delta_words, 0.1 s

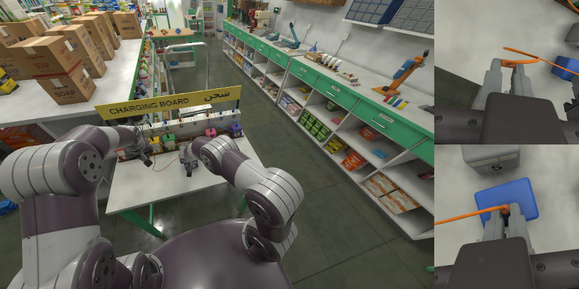R -160 688 504, -14 86 50, 96 0 29, 11. L -344 550 417, -19 93 31, 85 0 53, 16. Base. Camera 784, 0 74 67, 100 0 0

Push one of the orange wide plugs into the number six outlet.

R right 1 down 9 tipnear 1 close 11 L right 0 close 16 B500500500
